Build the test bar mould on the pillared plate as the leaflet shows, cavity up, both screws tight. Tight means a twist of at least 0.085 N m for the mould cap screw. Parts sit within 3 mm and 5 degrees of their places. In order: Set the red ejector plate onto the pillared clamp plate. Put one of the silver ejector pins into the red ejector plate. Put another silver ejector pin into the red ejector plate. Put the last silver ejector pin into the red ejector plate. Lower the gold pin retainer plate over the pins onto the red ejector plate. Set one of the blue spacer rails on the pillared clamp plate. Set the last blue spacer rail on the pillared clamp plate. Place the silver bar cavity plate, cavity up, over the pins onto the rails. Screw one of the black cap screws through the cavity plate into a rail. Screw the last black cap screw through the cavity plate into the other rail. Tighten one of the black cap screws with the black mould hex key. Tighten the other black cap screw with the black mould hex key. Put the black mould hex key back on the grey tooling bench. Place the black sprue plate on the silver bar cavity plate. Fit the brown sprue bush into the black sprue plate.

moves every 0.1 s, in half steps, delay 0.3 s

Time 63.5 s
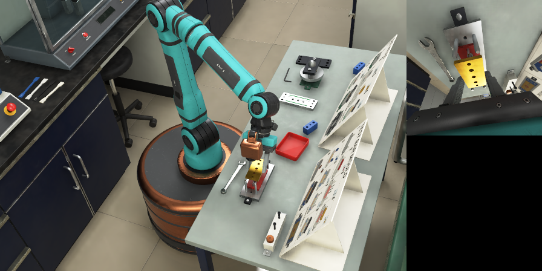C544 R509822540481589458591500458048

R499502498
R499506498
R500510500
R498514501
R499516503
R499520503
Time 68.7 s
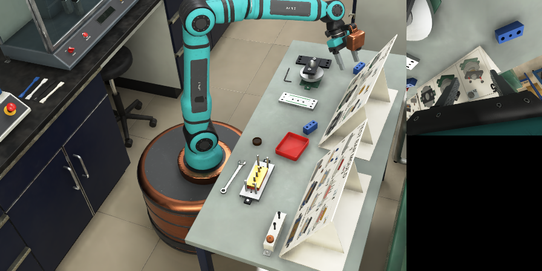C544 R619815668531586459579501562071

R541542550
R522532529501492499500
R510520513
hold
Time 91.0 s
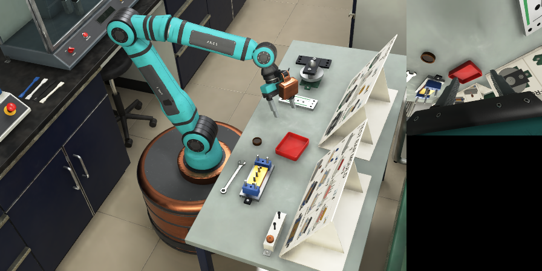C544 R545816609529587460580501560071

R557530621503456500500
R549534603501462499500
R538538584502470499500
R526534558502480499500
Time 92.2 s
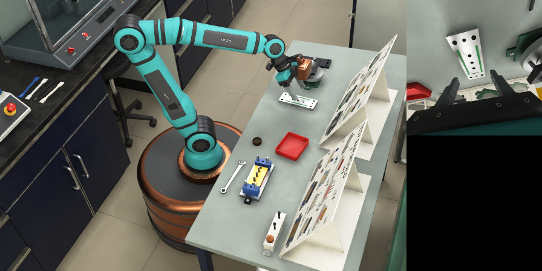C544 R561826642542587476549500587071

R498508501
R497518502
R498532504501500502500
R496540505
R498542504
R497540502500498500500
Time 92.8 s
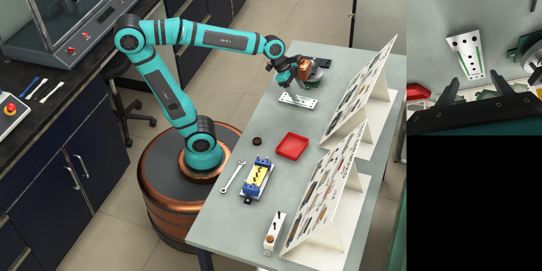C544 R561828642542587476549500587071

R498532501
R498520501
R498510501
hold
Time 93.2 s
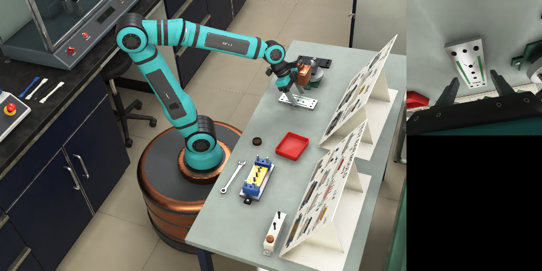C544 R560835642542588477549500587071

hold
R498498501500500500470
hold
hold
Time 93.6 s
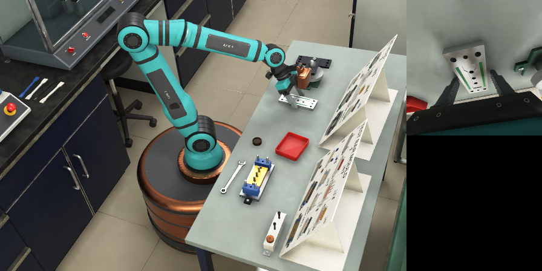C544 R560837642542588477549500587071

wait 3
R498486501
R497472495500502500500
R487454477500510500500
R476444454500520500500
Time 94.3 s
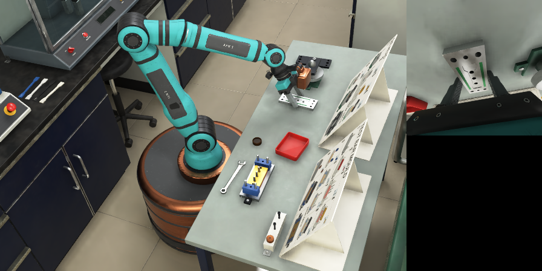C544 R560837642542588477549500587056

R461440423499532498500
R450442399499542498500
R440446383500548500500
R438452376500552500500
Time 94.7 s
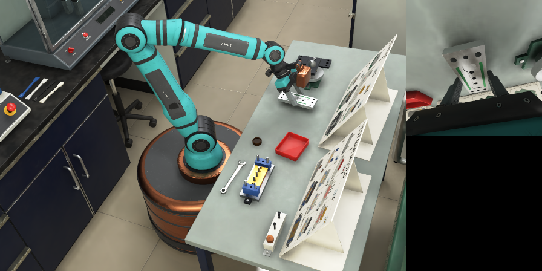C544 R558831638540588475554500584056

R436458374499552501500
R435462375497552500500
R433466374497552500500
R434468373497554500500
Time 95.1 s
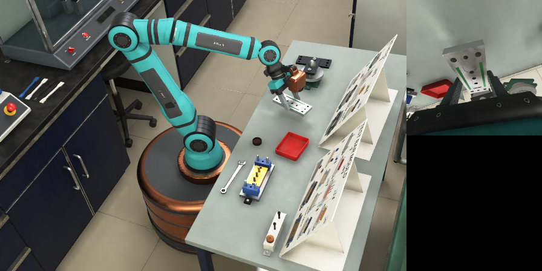C544 R549823619533588466574499567056

R435470373497554501500
R435474374499554502500
R434476374499554502500
R433478374497554501500
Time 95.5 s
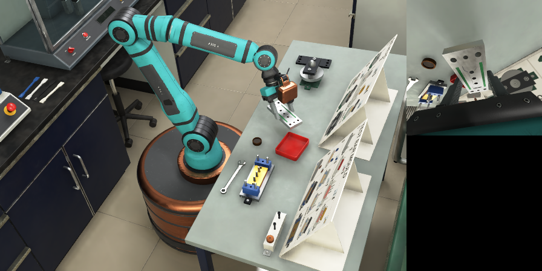C544 R539818598521588458590499543056

R431480375498554501500
R433484374498554502500
R432488375498554502500
R433492376498554502500
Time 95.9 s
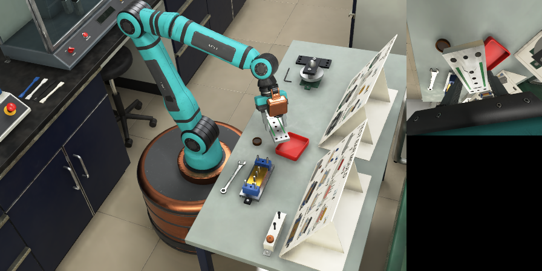C544 R528814578507588454599499514056

R435498381498552502500
R439504389498550502500
R448514407498542502500
R459522426498532501500
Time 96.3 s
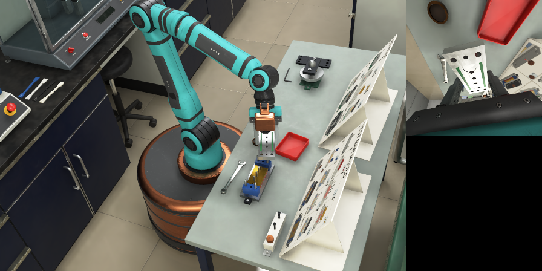C544 R518813557493588453599499483056

R473526454498520501500
R486524475
R494516492
R497508499500502500500
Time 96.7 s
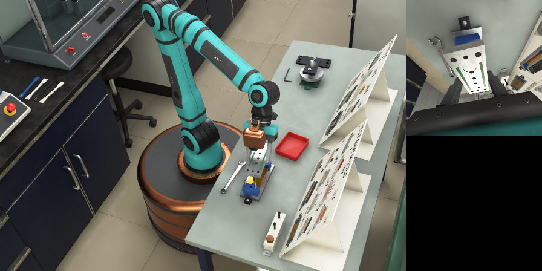C544 R510816542482588456592500461056

hold
hold
hold
hold
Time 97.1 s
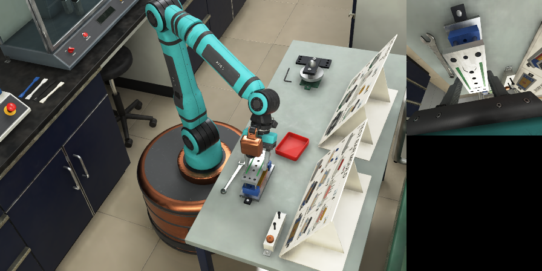C544 R508819540480588457591500459056

hold
R501496502
R501498502498500501500
R501502502
R501508502
R499512503
R499516503
